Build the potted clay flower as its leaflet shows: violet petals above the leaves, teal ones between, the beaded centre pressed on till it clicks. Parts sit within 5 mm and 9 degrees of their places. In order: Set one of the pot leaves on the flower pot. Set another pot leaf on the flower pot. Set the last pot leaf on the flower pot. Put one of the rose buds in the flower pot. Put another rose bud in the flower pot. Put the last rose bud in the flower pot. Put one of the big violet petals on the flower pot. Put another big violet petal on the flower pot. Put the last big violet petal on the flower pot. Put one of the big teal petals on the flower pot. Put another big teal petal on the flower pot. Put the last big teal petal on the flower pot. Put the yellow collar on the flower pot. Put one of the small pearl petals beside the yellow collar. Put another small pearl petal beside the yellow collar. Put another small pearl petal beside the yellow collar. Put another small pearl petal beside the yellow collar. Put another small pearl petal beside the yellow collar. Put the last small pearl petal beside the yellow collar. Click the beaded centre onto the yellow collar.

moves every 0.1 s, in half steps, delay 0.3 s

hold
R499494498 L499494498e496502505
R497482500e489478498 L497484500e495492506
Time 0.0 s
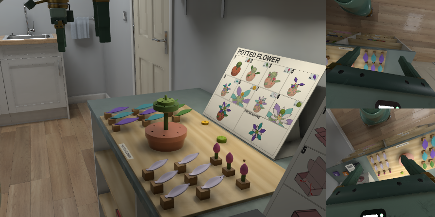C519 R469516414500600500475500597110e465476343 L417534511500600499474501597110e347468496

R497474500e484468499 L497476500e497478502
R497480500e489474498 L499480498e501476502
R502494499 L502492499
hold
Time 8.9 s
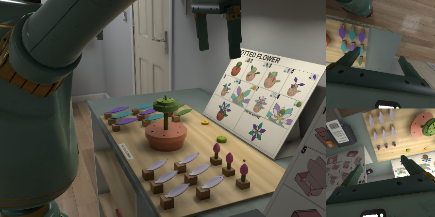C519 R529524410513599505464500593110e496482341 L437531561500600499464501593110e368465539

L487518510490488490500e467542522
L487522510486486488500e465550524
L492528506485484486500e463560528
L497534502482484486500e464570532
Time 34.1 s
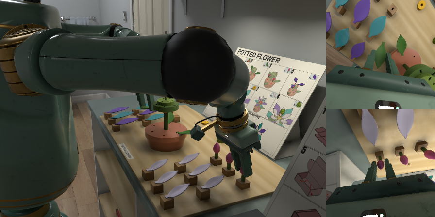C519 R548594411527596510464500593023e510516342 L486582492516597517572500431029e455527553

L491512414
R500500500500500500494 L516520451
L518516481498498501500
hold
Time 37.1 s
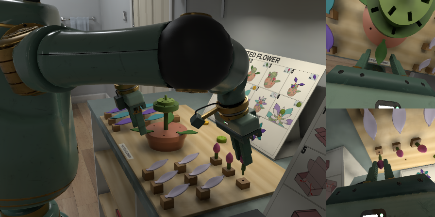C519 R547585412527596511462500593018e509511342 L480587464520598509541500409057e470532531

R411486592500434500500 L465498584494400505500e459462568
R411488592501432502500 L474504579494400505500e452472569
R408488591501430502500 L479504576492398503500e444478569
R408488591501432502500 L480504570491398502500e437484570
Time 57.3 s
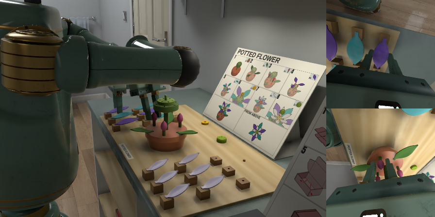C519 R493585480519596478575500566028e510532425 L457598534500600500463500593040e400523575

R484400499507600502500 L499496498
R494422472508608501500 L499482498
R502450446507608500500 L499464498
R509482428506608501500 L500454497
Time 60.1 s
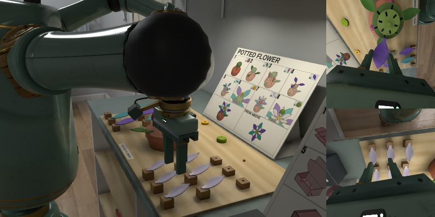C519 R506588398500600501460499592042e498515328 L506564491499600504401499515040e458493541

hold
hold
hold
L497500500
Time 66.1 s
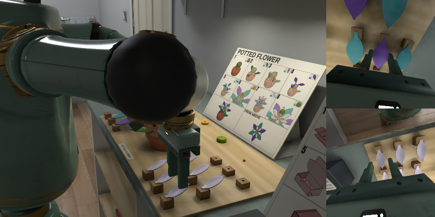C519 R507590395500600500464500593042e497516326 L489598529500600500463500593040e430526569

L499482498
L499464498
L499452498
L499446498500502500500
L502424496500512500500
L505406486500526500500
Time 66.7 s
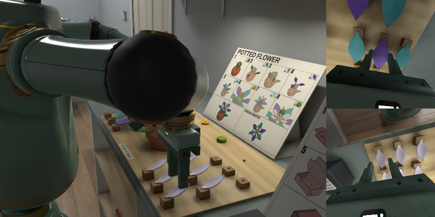C519 R507590395500600500464500593042e497516326 L489595529500600500463500593040e430524569

L514400462500538500500
L526408438502546499500
L537430412502554499500
L543454398500558500500
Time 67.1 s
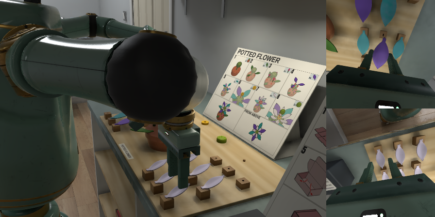C519 R507590395500600500464500593042e497516326 L489580528501600500472500596040e429517569

L544470389499560498500
L545474386498560497500
L545476386499556496500
L546478385498554497500
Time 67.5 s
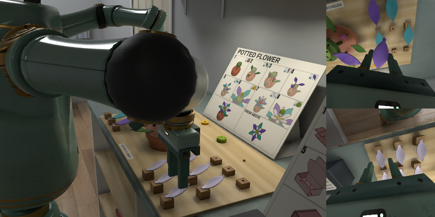C519 R507590395500600500464500593042e497516327 L497564509501600500515500599040e447508558

L546478385498546497500
L545480386499538498500e565504406
L545490386500522497500e557508402
L542506396
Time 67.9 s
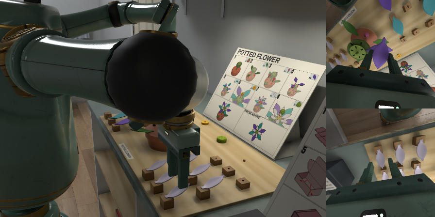C519 R507590395500600500464500593042e497516327 L507559485502600498552501585040e463507541

L529528426
L517544460
L508534487
hold
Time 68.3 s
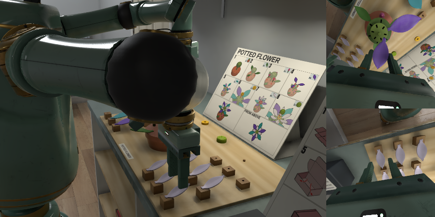C519 R507590395500600500464500593042e497516327 L516559462503600498564500577040e474509522

hold
hold
L496502505500498503500
L493504510501496504500
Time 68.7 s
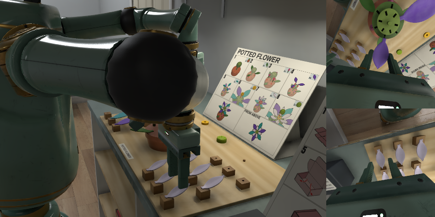C519 R507590395500600500464500593042e497516327 L517564459503600497563500577040e474512520

L494506509
L497506502
L499506498
L500506500
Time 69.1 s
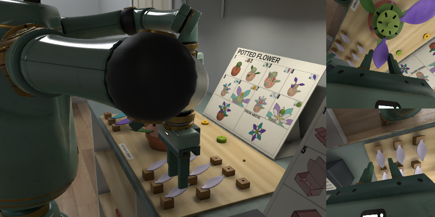C519 R507590395500600500464500593042e497516327 L517565460502600498562501578040e474512521

L500510500
L498510501
L497506500
hold
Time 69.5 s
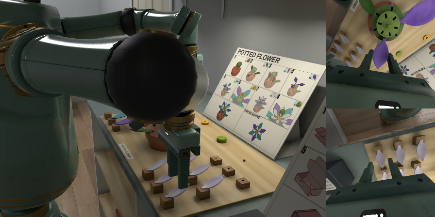C519 R507590395500600500464500593042e497516326 L517566460501600498562501578040e474513521

hold
L499506498
L499512498
L499510498
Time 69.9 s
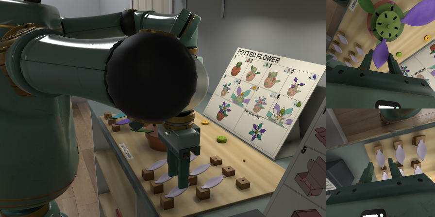C519 R507590395500600500464500593042e497516327 L516568460502600498562501578040e474514521

L497504500500500500511
hold
L500500500
hold
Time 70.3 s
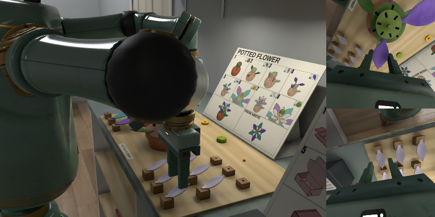C519 R507590395500600500464500593042e497516327 L516570460501600498562501578051e475515521

L500496500
L497480500
L497460502500498500505
L487440512500492500500
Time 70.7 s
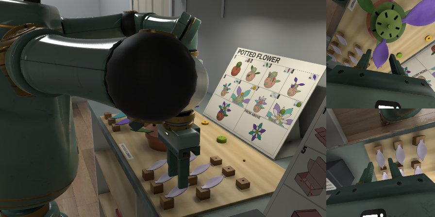C519 R507590395500600500464500593042e497516326 L517570460501600498562501578051e475515521

L472434526500484500500
L446458551500472500500
L422494573501460502500
L409522586500448503500
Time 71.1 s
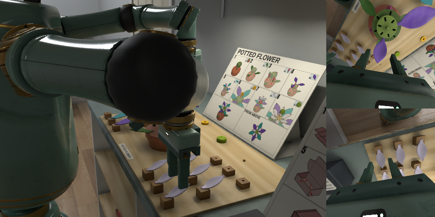C519 R507590395500600500464500593042e497516327 L514559463502600498558500582056e472507524

L409536586500442503500e438500594
L411542584500440503500
L410546583500438503500
L412554579500440503500
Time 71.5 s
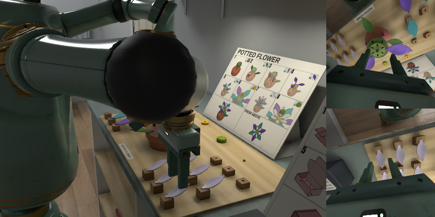C519 R507590395500600500464500593042e497516326 L497561479502600499527500596056e461503543

L415564574500444503500
L424580565500450503500
L434588552500458503500
L452582533501474502500
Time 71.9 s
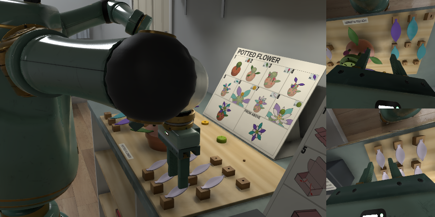C519 R507590395500600500464500593042e497516326 L479572495502600499484501599056e445506559

L472564519501488502500
L486536508
hold
hold
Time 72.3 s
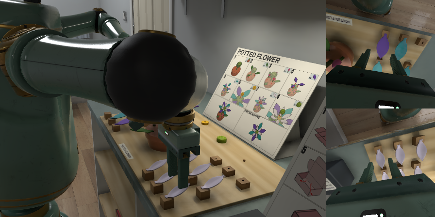C519 R507590395500600500464500593042e497516326 L469589503500600500464500593056e437516566

hold
L500500500
L500502500
L500514500
L500528500
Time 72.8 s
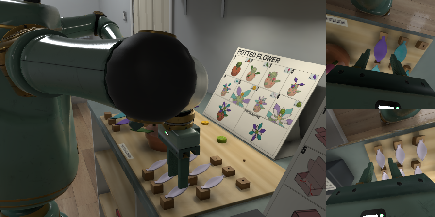C519 R507590395500600500464500593042e497516326 L469591504500600500464500593056e436517566

L499536498500498500500
L497534500
L498520501
hold
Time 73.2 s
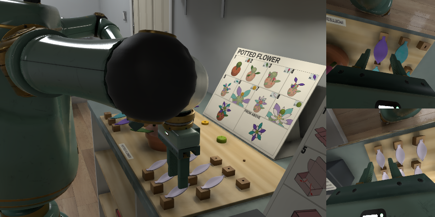C519 R507590395500600500464500593042e497516326 L469594504500600500464500593056e437519566

hold
L499498498500500500476
hold
hold
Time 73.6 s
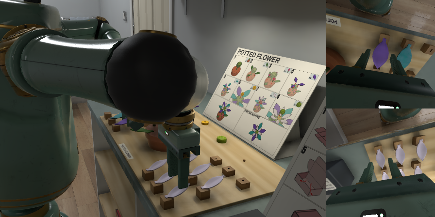C519 R507590395500600500464500593042e497516326 L469598504500600500463500593056e437522566

hold
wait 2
L500482500
L500464500
L499452498500502500500
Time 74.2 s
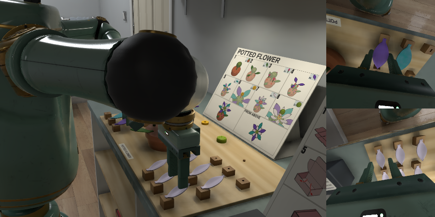C519 R507590395500600500464500593042e497516326 L469598504500600500463500593040e438522566

L499448496500510500500
L504442489500542500500
L508438481502578499500
L510444473503598500500e522484486
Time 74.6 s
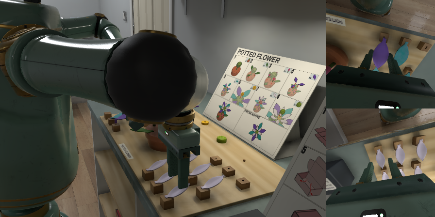C519 R507590395500600500464500593042e497516326 L469591503500600500464500593040e437516566

L512454466503604500500
L515464464500604500500
L516470461500606500500
L514474462500606500500
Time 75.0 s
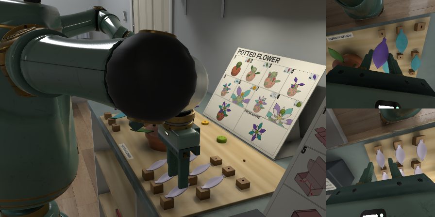C519 R507590395500600500464500593042e497516326 L470580500501600500511500599040e439512564

L514478462500606500500
L516480461499606498500e535522474
L514482459499606498500e537528472
L514482459500606500500e539528468
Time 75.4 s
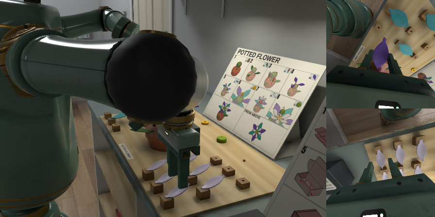C519 R507590395500600500464500593042e497516326 L473573492501600499577500564040e446512560

L516482458500606500500
L516480455498604501500
L517480452498606501500
L520478447498606501500e545522446
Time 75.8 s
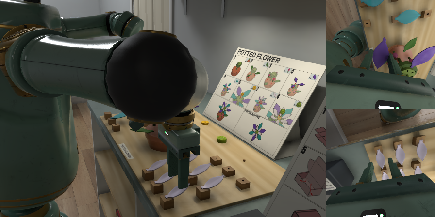C519 R507590395500600500464500593042e497516327 L477569483500600497598500483040e456518552

L521480444500598500500e546522438
L519490446500568500500
L515500454500536500500
L510502473500514500500
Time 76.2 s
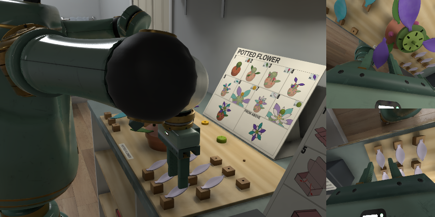C519 R507590395500600500464500593042e497516327 L480565474497600497566500425040e463521544

hold
L500500500499500498500
L498500501
hold
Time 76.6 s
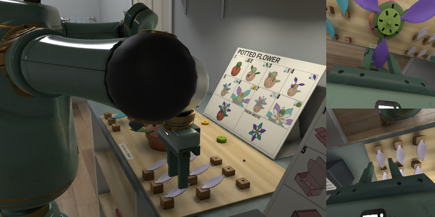C519 R507590395500600500464500593042e497516327 L484564464496600498537500407040e469523534

hold
L504502502
L508504504
L506506505
L501506502
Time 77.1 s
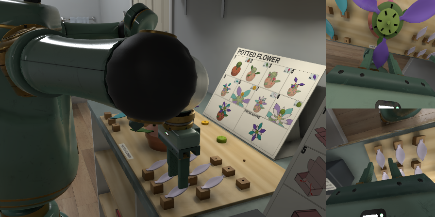C519 R507590395500600500464500593042e497516326 L484564465496600498537499407040e469524535

L497506500
L497506500
L500508500
L500510500
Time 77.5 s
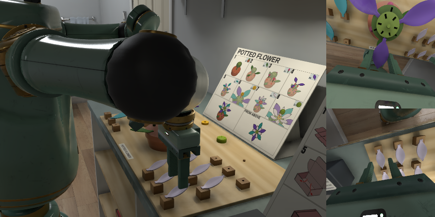C519 R507590395500600500464500593042e497516326 L485566465496600498537499407040e469525535

hold
hold
hold
L500504500
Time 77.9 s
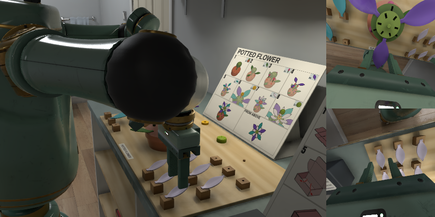C519 R507590395500600500464500593042e497516326 L485567465496600498537499407040e469527535

L498510501
L498510501
L500504500500500500511
hold
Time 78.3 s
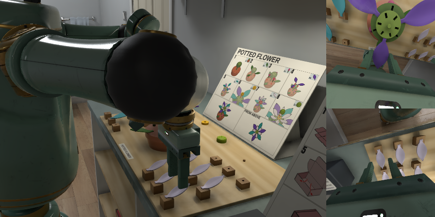C519 R507590395500600500464500593042e497516326 L485568465496600498537499407040e469527535

hold
L497500500
L497496500
L498480501
L499462506500496500505
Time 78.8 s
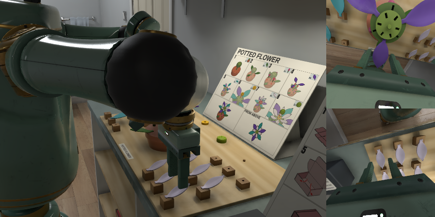C519 R507590395500600500464500593042e497516326 L485569465496600498537499407051e468528535

L498458531502472499500e486460525
L496468558502444499500
L495486576503418500500
L493502578501400502500
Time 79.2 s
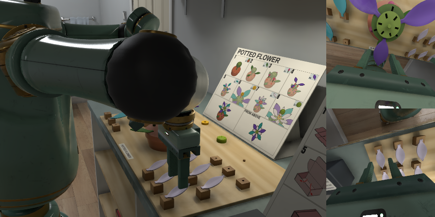C519 R507590395500600500464500593042e497516326 L485565466496600498538499407057e468524536

L495510574501392502500
L496512568501390502500e447480552
L499514566501390502500e449486546
L501514562501392502500
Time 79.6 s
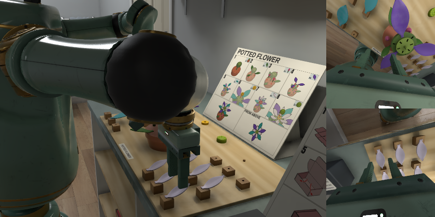C519 R507590395500600500464500593042e497516326 L484562481497600497586501449056e457515551

L507516560502392503500
L512516556500390503500
L518518554500390503500
L522520553500392503500
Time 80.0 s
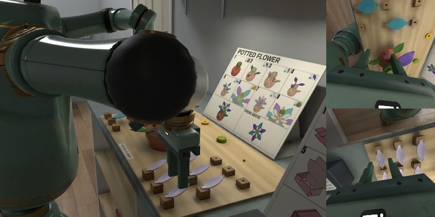C519 R507590395500600500464500593042e497516326 L484565493498600497599502517056e449513558

L530528550498390501500
L532540543498390501500
L528560534498390501500
L522576526497398500500
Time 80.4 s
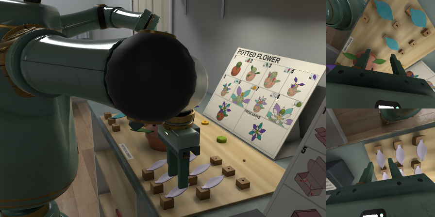C519 R507590395500600500464500593042e497516326 L488569505498600495556505582056e441510562

L512578516499426498500
L505566506499460498500
L500542500499484498500
hold
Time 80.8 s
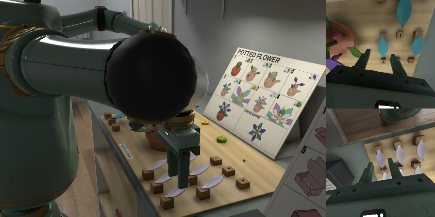C519 R507590395500600500464500593042e497516326 L495583513501600494475506597056e440514564

hold
hold
L500512500
L500528500
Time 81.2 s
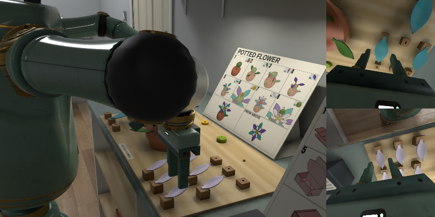C519 R507590395500600500464500593042e497516326 L495591514502600493463507593056e441517564

L497536500
L497532500
L500518500
L500506500
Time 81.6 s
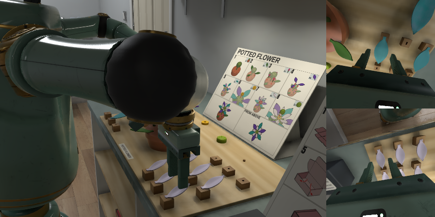C519 R507590395500600500464500593042e497516326 L495595514502600493464507593056e441520564

hold
L499498498500498500476
L500498500
hold
